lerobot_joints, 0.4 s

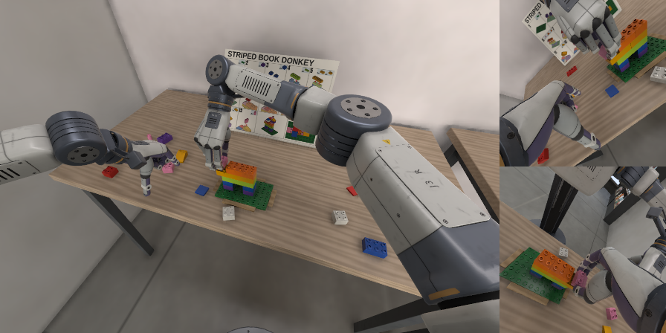R joints 92 -4 -89 45 126 -104 -106, 533 63 859, 0 0 -100, -94 35 0, 26, tips 15 25 124, 23 66 125, 6 66 125, -10 42 56, -22 41 51. L joints 102 68 -103 124 72 -54 36, 499 220 841, 0 0 -100, -89 46 0, 71, tips 15 12 123, 15 -104 124, 6 -44 74, -10 -40 66, -22 -39 59. Torso joints 532. Base. Head -2 46. Camera 131 -3 1245, 70 -2 -71, -3 -100 0
{"right_j1.pos": 91.9, "right_j2.pos": -3.6, "right_j3.pos": -89.3, "right_j4.pos": 44.6, "right_j5.pos": 126.2, "right_j6.pos": -104.2, "right_j7.pos": -106.0, "right_grip.pos": 27, "right_thumb_x.pos": 15.0, "right_thumb_y.pos": 25.4, "right_thumb_z.pos": 124.3, "right_index_x.pos": 23.2, "right_index_y.pos": 66.0, "right_index_z.pos": 125.2, "right_middle_x.pos": 6.4, "right_middle_y.pos": 65.9, "right_middle_z.pos": 125.2, "right_ring_x.pos": -10.3, "right_ring_y.pos": 41.9, "right_ring_z.pos": 56.3, "right_little_x.pos": -21.6, "right_little_y.pos": 40.9, "right_little_z.pos": 51.1, "left_j1.pos": 102.2, "left_j2.pos": 67.9, "left_j3.pos": -103.4, "left_j4.pos": 123.8, "left_j5.pos": 72.0, "left_j6.pos": -53.8, "left_j7.pos": 35.6, "left_grip.pos": 74, "left_thumb_x.pos": 15.5, "left_thumb_y.pos": 12.4, "left_thumb_z.pos": 123.0, "left_index_x.pos": 15.4, "left_index_y.pos": -104.3, "left_index_z.pos": 124.2, "left_middle_x.pos": 6.0, "left_middle_y.pos": -43.6, "left_middle_z.pos": 74.3, "left_ring_x.pos": -10.0, "left_ring_y.pos": -39.7, "left_ring_z.pos": 66.4, "left_little_x.pos": -21.6, "left_little_y.pos": -39.3, "left_little_z.pos": 59.4, "t1.pos": 532.0, "forward.pos": 0.0, "left.pos": 0.0, "turn_left.pos": 0.0, "pan.pos": -2.0, "tilt.pos": 45.6}

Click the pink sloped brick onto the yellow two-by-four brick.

{"right_j1.pos": 91.7, "right_j2.pos": -2.5, "right_j3.pos": -89.5, "right_j4.pos": 46.9, "right_j5.pos": 125.8, "right_j6.pos": -104.2, "right_j7.pos": -105.2, "right_grip.pos": 11, "right_thumb_x.pos": 18.0, "right_thumb_y.pos": 56.4, "right_thumb_z.pos": 113.1, "right_index_x.pos": 21.4, "right_index_y.pos": 50.7, "right_index_z.pos": 120.4, "right_middle_x.pos": 5.6, "right_middle_y.pos": 49.6, "right_middle_z.pos": 118.3, "right_ring_x.pos": -10.5, "right_ring_y.pos": 42.1, "right_ring_z.pos": 56.1, "right_little_x.pos": -21.2, "right_little_y.pos": 40.9, "right_little_z.pos": 51.0, "left_j1.pos": 102.2, "left_j2.pos": 67.8, "left_j3.pos": -103.4, "left_j4.pos": 123.8, "left_j5.pos": 72.0, "left_j6.pos": -53.8, "left_j7.pos": 35.6, "left_grip.pos": 75, "left_thumb_x.pos": 15.4, "left_thumb_y.pos": 12.6, "left_thumb_z.pos": 123.2, "left_index_x.pos": 15.3, "left_index_y.pos": -105.9, "left_index_z.pos": 123.6, "left_middle_x.pos": 6.0, "left_middle_y.pos": -43.5, "left_middle_z.pos": 74.2, "left_ring_x.pos": -10.0, "left_ring_y.pos": -39.7, "left_ring_z.pos": 66.4, "left_little_x.pos": -21.2, "left_little_y.pos": -39.1, "left_little_z.pos": 58.9, "t1.pos": 532.0, "forward.pos": 0.0, "left.pos": -0.2, "turn_left.pos": 0.0, "pan.pos": -2.0, "tilt.pos": 45.6}
